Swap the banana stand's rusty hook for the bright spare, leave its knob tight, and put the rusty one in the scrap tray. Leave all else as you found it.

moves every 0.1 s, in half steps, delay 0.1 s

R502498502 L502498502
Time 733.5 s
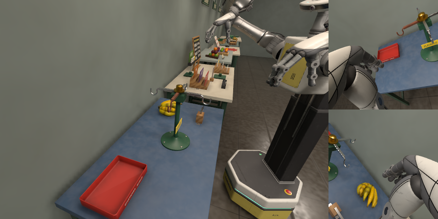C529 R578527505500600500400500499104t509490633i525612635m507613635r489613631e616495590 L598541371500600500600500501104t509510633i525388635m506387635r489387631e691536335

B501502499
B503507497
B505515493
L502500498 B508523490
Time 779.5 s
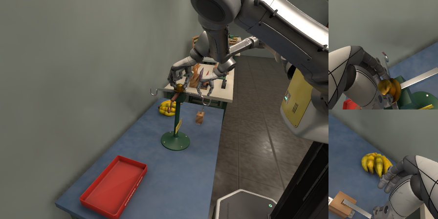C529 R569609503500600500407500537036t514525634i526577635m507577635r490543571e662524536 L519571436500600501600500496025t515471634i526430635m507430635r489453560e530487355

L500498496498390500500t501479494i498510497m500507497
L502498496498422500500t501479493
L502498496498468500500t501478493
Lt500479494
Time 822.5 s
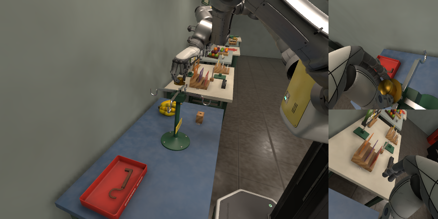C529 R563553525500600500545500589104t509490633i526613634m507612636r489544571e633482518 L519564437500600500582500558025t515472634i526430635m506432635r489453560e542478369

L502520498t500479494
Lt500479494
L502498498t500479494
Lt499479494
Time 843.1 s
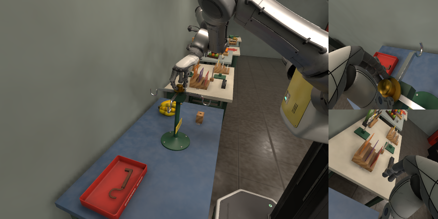C529 R563553525500600500544500590104t509490633i526613634m507612636r489544571e633482518 L520572437500600500581500558036t514475634i526424636m507424635r489457571e536486370

Lt501496500i500505500m500505500
L502498496500504500500t501496500i500501500m500505500
L502498498500506500500t500496499i499503499m500502499
L502498498500514500500t501488497i499507498m500505498r500500497
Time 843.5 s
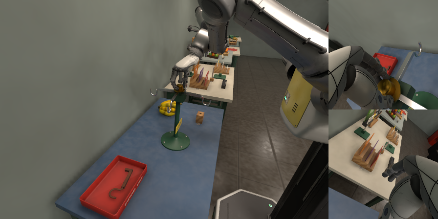C529 R562553525500600500544500590104t509490633i526613634m507612636r489544571e633482518 L519572437500600500583500556028t515472634i526427636m507428636r489457571e536486369

L502500498500528500500t502480494i499511497m499509496
L502498498500560500500t502479494i499512497m499510496r500500497e482496453
L500498498502594500500t502479494i498513497m500511496r500500497
L500498496502608500500t501479494r500500497e462512403
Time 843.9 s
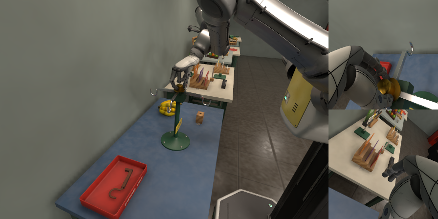C529 R563553525500600500544500590104t509490633i526613634m507612636r489544571e633482518 L520572437500600499594500533026t515470634i526428635m506429635r489457568e534486364

L502498496502610498500t501479494r500500497
L502498498500610498500t501478493r500499497e465532395
L502498498502610500500t501478493r500499497e473532400
L504500498502610498500t501478493r500499497
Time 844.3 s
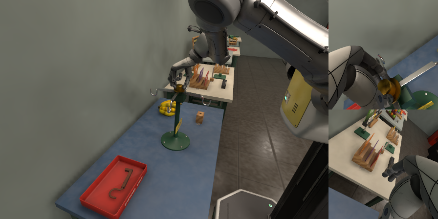C529 R562553525500600500544500590104t509490633i526613634m507612636r489544571e633482518 L519572436500600499588499453025t515471634i525429636m507429635r489456565e526489342

L504500498502608498500t501478493r500499497e495510440
L502500498502592498500t501478493e510482475
L502500498502574498500t501478493r500499499
L502498498500564498500t501479493r500498499e499502506
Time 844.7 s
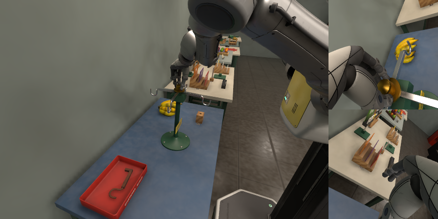C529 R562553525500600500544500590104t509490633i526613634m507612636r489544571e633482518 L519572436499600499524500403025t515470634i525429636m507429635r489455561e526488329

L502498500500566500500t501478493e470564497
L502500500500574500500t501478493e449618492
L502500498500580498500t501477494i499510497m499508497
L502500498500592498500t501477493
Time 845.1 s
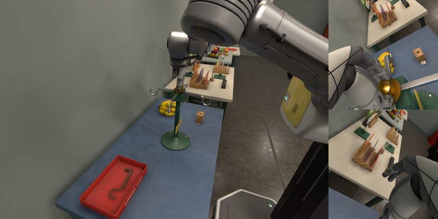C529 R563553525500600500544500590104t509490633i526613634m507612636r489544571e633482518 L519572437499600500479500402025t515472634i525430636m507430635r489453560e521500328

L502498498498604500500t501477493
L502498498498610500500t501478493
L504500500498612498500t501478493i499511496e504548614
L504500498498612500500t501478493
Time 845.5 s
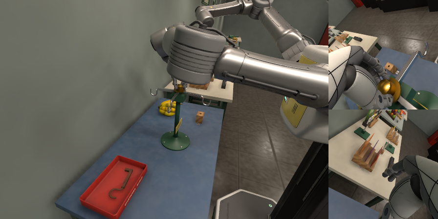C529 R562553525500600500544500590104t509490633i526613634m507612636r489544571e634482518 L519572436500600501413500451025t515471634i526429636m506430635r489453560e516521346

L504498498498608500500t501478494e525512622
L504498498496574500500t501478493i498511497
L504498498496530500500t501478493
Lt501478493m500508497
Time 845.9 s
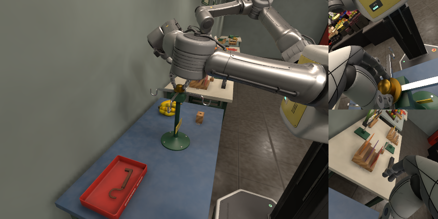C529 R562553525500600500544500590104t509490633i526613634m507612636r489544571e633482518 L519572437501600501401501511025t515471634i526429635m506430635r489453560e519523360

L504498496498502502500t500478493
L504498498t500478493
Lt500481495i499509498m500507498
L504498498498498502500t500492498i499504499m500503499
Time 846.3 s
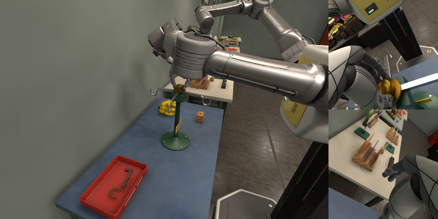C529 R562553525500600500544500590104t509490633i526613634m507612636r489544571e634482518 L519572437501600501401501514025t515471634i526429635m506430635r489453560e520523362

L504498498498494502500t500501500i500499500m500499500
L502498498498486500500
L502498498500474500500i500499500m500499500e496496480
L502498496500442502500t500499500i500499500m500499500
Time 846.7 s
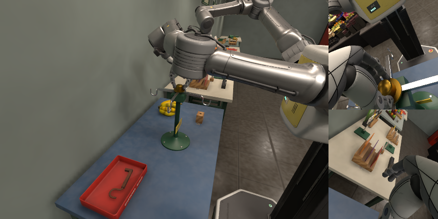C529 R563553525500600500544500590104t509490633i526613634m507612636r489544571e634482518 L520572437501600500400501506029t515474634i526428635m506429635r489453560e519522359

L501498494500410502500t500501500i500497500m500497500e483484413
L499498492500392500500t500502500i500496500m500496500
L499498492502388500500t500502499e495460398
L502498496502390500500t500501500m500497500r500502503e508440409
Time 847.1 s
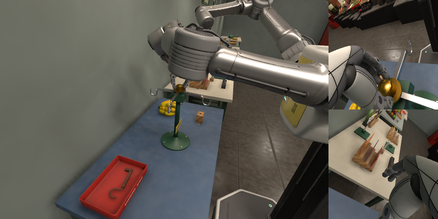C529 R562553525500600500544500590104t509490633i526613634m507612636r489544571e634482518 L519572437500600499418499443034t514475634i526425635m506426635r489453560e516515338

L502498498502392502500i500499500r500503507
L502496498502406502500r500503507e528412457
L504496498504424500500r500502507e535410485
L502498498504434500500e543404508
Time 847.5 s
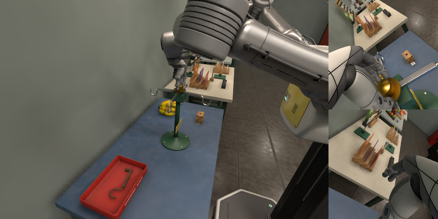C529 R563553525500600500544500590104t509490633i526613634m507612636r489544571e633482518 L519572437500600499478499402036t514476634i526423635m506423635r489456567e523496329

L502498496502436502500r500500503e537426515
L504498496500434502500e510480503
L504500496500432502500r500500501
L500498496502428502500
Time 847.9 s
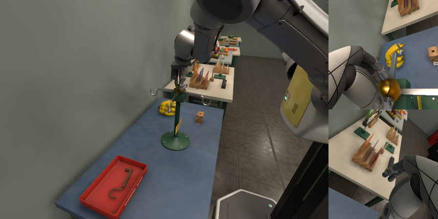C529 R563553525500600500544500590104t509490633i526613634m507612636r489544571e633482518 L520572437500600499528499404036t514476634i526423635m506423635r489457571e526488330

L500498498502414502500
L502498500502398502500e506492566
L504498502500392500500
L504496502498390500500e529472608
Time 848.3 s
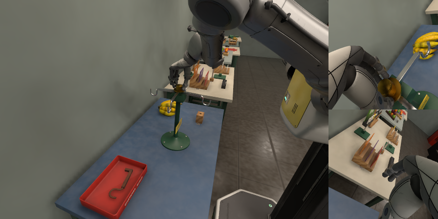C529 R562553525500600500544500590104t509490633i526613634m507612636r489544571e633482518 L519572436501600501582500443036t514476634i526423635m506423635r489457571e527487341

L502498500498390502500
L502500496498388502500e540484615
L502500496498388500500
L504496498496396500500
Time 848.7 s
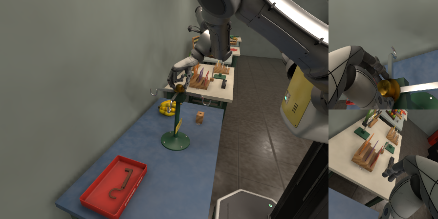C529 R563553525500600500544500590104t509490633i526613634m507612636r489544571e633482518 L519572437500600501597499523036t514476634i526423635m506423635r489457571e535484363

L506498497496434500500
hold
hold
hold
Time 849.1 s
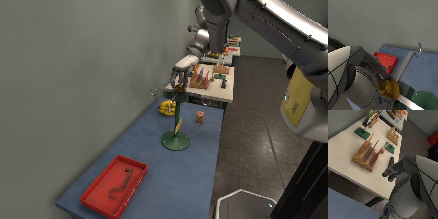C529 R562553525500600500544500590104t509490633i526613634m507612636r489544571e633482518 L519572437500600500581500558036t514476634i526423635m506423635r489457571e537485370

hold
hold
Lt501496500i500504500m500503500
L502498496500502500500t501495500i500505500m500504500
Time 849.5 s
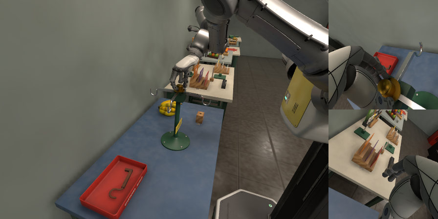C529 R563553525500600500544500590104t509490633i526613634m507612636r489544571e633482518 L520572437500600500581500558036t514476634i526423635m506423635r489457571e538485371

L502498496t501495500i500505500m500504500
L502498496500502500500t501496500i500505500m500504500
L502498498500504500500t500499500i499501500m501500500
L502498498500506500500t501491498i499505499m500503499r500500499
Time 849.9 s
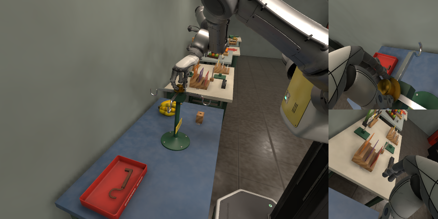C529 R562553525500600500544500590104t509490633i526613634m507612636r489544571e633482518 L520572437500600499582500557029t515472634i526428636m506427635r489457571e537485370

L502500498502514500500t501483495i498509497m500507497r500500497
L502500496502528500500t502477493i498512496m499511496
L500498496500562500500t502479493r500500497e484496453
L500498498500594500500t502478493i499513496r500500497
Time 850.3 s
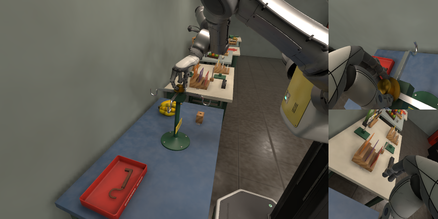C529 R563553525500600500544500590104t509490633i526613634m507612636r489544571e633482518 L520572437500600500591500541026t515470634i525428635m506428635r489457568e536484364

L502498496502608500500t502478493i499512497r500500497e462510403
L502498496502610498500t502478494r500500497
L502498498500610498500t501478494r500499497e463530395
L502498498502612500500t501478494r500499497
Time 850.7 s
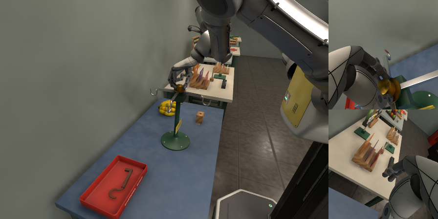C529 R562553525500600500544500590104t509490633i526613634m507612636r489544571e633482518 L520572436500600499596500473026t515470634i526429635m506429635r489457565e530485348

L502498498502612500500t501478493e478528412
L502500498502608498500t501477493r500499498e495504442
L502500498502590498500t501478493e510480477
L502498498502572498500t501478493r500499499
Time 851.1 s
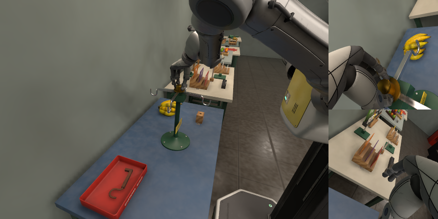C529 R562553525500600500544500590104t509490633i526613634m507612636r489544571e633482518 L520572436499600499545499411026t515470634i526429635m506429635r489456562e526489331

L500498500502564498500t501478493r500498499e498506502
L500500502500566500500t501478493e463574489
L502500500500572500500t501477493e441630487
L502498498500578498500t501476493i499510497m501507498e444642501
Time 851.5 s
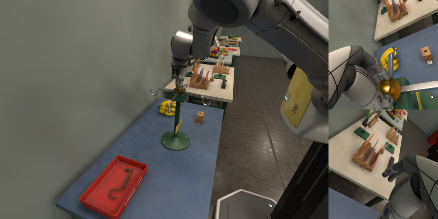C529 R563553525500600500544500590104t509490633i526613634m507612636r489544571e633482518 L519572437499600499495499400026t515472634i525430635m506430634r489453560e525492329

L502498498500590498500t501476493
L502500500500602498500t501476493
L504500500498610498500t501477493i498511497m499508497
L504498500498614500500t501477493e504546614
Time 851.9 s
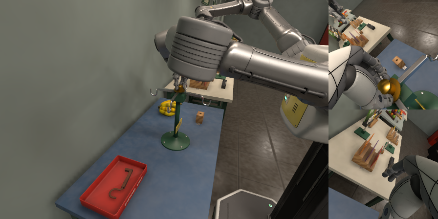C529 R562553525500600500544500590104t509490633i526613634m507612636r489544571e633482518 L519572436499600501434500425025t515471634i526429635m507429635r489453560e516516334

L504498500498612500500t501477493
L504498500498610500500t501477493m500508497e526508620
L504498500496580500500t501477493
L504498498496534500500t500477493
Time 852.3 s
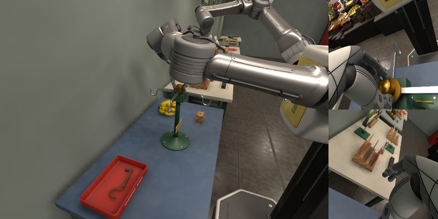C529 R562553525500600500544500590104t509490633i526613634m507612636r489544571e633482518 L519572437500600502400500506025t515471634i526429636m506429635r489453560e519522360

Lt500477493
Lt500477493
L504498498t500479494i499510497m500507497
Lt500491498i499505499m500503499
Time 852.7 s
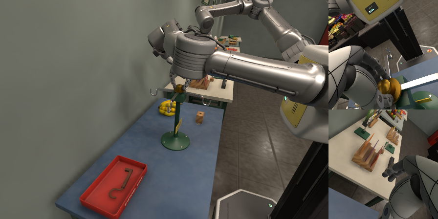C529 R562553525500600500544500590104t509490633i526613634m507612636r489544571e634482518 L519572437501600501401501513025t515471634i526429635m506429635r489453560e520523362

L504498498498496500500t500501500i499500500m500499500
L504498498498488500500i500499500
L504498498498476502500i500499500m500499500
L502498496500446502500t500499500i500499500m500499500e488492451
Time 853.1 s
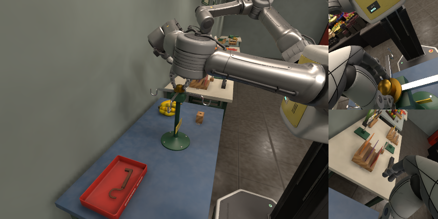C529 R563553525500600500544500590104t509490633i526613634m507612636r489544571e634482518 L520572437500600500400500507029t515474634i526428636m506429635r489453560e519522360

L499498494500412500500t500500499i500498500m500498500
L501498492500394500500t500503499i500495500m500496500e485478397
L501498492502390500500i500496500e493462398
L502498496502390500500e506446405
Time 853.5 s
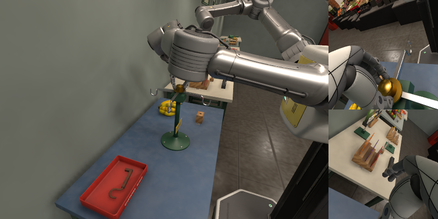C529 R562553525500600500544500590104t509490633i526613634m507612636r489544571e634482518 L519572437499600499417499445034t514476634i526424636m506425635r489453560e516516339

L502498498502392502500t500500501m500499500r500502504
L502496498502404502500r500501505e526416454
L502496498504420500500r500501506
L502498496504430502500t500499500m500499501r500501506e540406503
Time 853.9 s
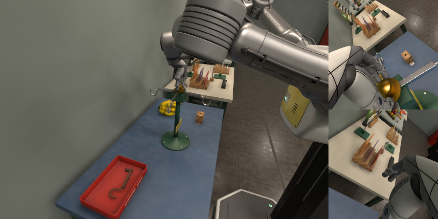C529 R563553525500600500544500590104t509490633i526613634m507612636r489544571e633482518 L519572437500600499477499403037t514476634i526423636m506424635r489455564e522498328

L501498494502434502500r500501505
L506498496500434500500m500499500r500501504e508484501
L504500496500430500500r500501502
L498498496502424502500
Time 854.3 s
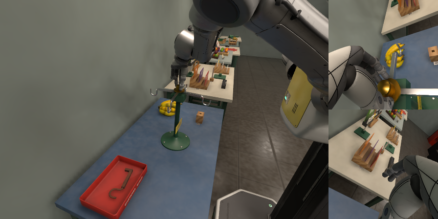C529 R563553525500600500544500590104t509490633i526613634m507612636r489544571e633482518 L520572437501600499528499404037t514476634i526423636m507423635r489456570e525491329

L500498498502410502500
L502498500500398502500e506490570
L504496502500390502500
L504496502500388502500e527472608
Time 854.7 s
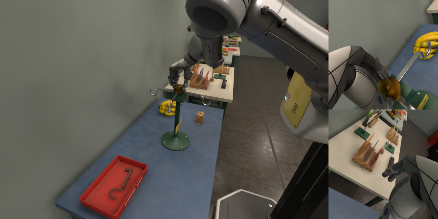C529 R562553525500600500544500590104t509490633i526613634m507612636r489544571e633482518 L519572436501600500583499444037t514476634i526423636m506423635r489457571e526489341

L502498498498388502500
L500500496496388502500e540484613
L502500496496388500500
L504496498498400500500
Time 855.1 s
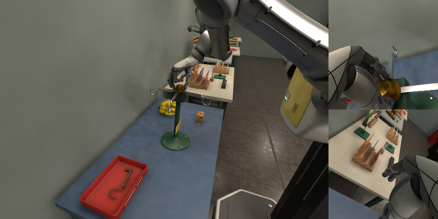C529 R563553525500600500544500590104t509490633i526613634m507612636r489544571e633482518 L519572437500600501597499525037t514476634i526423636m506423635r489457571e534486363

L506496497498440500500
hold
hold
L501498494498500500500
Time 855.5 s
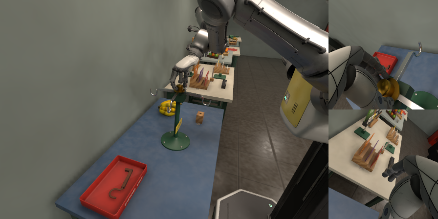C529 R562553525500600500544500590104t509490633i526613634m507612636r489544571e633482518 L520572437500600501581500558037t514476634i526423636m507423635r489457571e536487370

Lt500497500i500503500m500502500
Lt501495500i500506500m500505500
L502500498500502500500t501495500i500506500
L502500496500504500500t501495500i500506500m500505500
